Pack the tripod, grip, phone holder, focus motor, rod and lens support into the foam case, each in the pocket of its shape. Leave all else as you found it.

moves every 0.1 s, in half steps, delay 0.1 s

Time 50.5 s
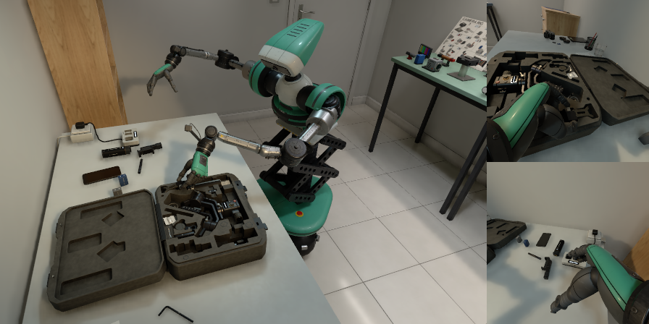C535 R405657617518579441404500471096t515488623i521606624m504606625r487607622l472604602e475649712 L444693490433571479468498595021t515478624i515429625m506455563r490459556l478459551e551677520

Lm500501507r500501507l501501506
Lm500500506l501500504
L503492500r500500504e502492494
L503484500r500500502l500500502
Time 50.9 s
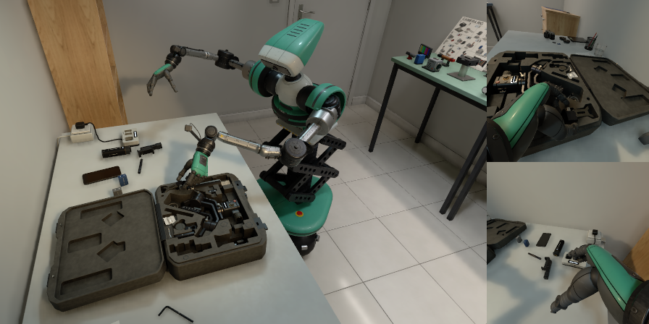C535 R405657617518579441404500471096t515488623i521606624m504606625r487607622l472604602e475649712 L444693490433571479468498595026t514482624i515425625m506457572r490460563l478460556e551677520

L504474501m500500501r500500502
L505468504
L504472501m500500501l500501501
L503482500
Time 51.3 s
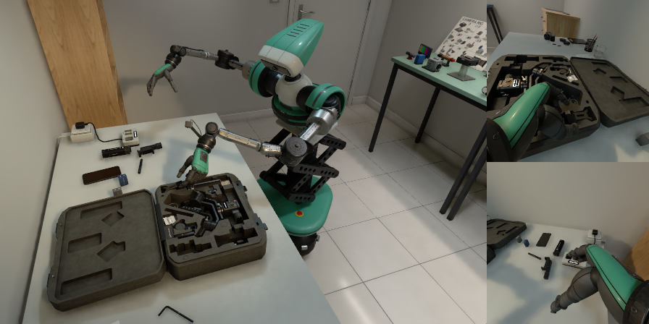C535 R405657617518579441404500471096t515488623i521606624m504606625r487607622l472604602e475649712 L445688490433571479468498595026t514482624i515425625m506457574r490460566l478460558e552675519

L502492501
Ll501500501
hold
hold
Lt505497500i500496500m500500501
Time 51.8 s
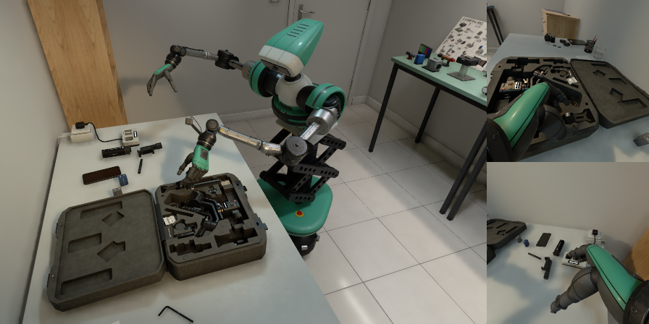C535 R405657617518579441404500471096t515488623i521606624m504606625r487607622l472604602e475649712 L445686490433571479468498595026t514482624i515425625m506456574r490460566l479461560e552674519

Lt530483498i500480499m499498517r500501505l500500501
Lt549462486i502455490m497473545r498491535l499500514
Lt548443469i509444478m497421545r494449554l493479540
Lt521435456i510456476m499400516r492404532l483438538
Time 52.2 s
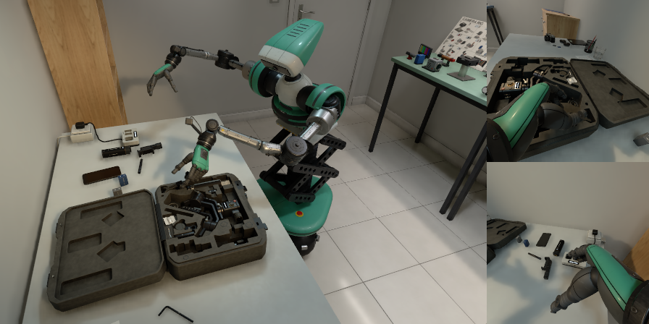C535 R405657617518579441404500471096t515488623i521606624m504606625r487607622l472604602e475649712 L445686490433571479468498595024t553460619i515394622m505447607r490460587l479462568e551674519

Lt494446460i509476482m501416483r493404498l481421513
Lt489471477i505489490r498441477l485440490
Lt493492494i501499500m500488489l495479490
Lt498508507i494521518m499518512r501503501l498496497
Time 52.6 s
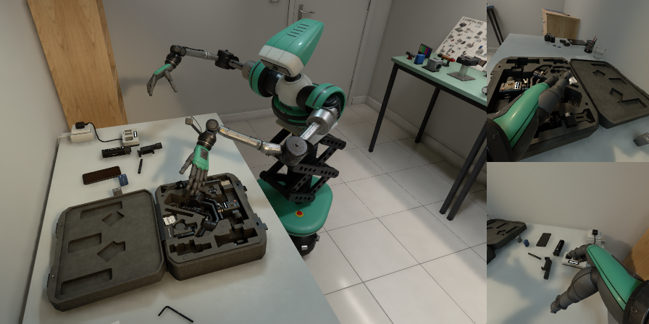C535 R405657617518579441404500471096t515488623i521606624m504606625r487607622l472604602e475649712 L445686490433571479468498595030t561399575i526358599m504349604r482358601l460385592e551674519

Lt493522513i491555529m499567521r503548519l501516509
Lt482534512i492581523m501600490r506589499l511557507
Lt469542502i497572508m503584456r507592462l518575478
Lt470536496m502543452r505553445l515557460
